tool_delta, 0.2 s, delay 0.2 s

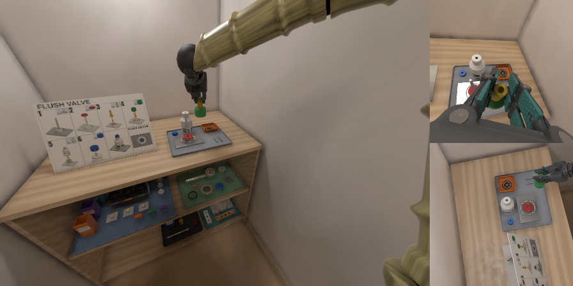R -70 181 672, 1 67 75, 100 0 -1, 23. Base. Camera 450, 0 54 84, 100 0 0

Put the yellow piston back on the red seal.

R517444521500500500492 B500500500
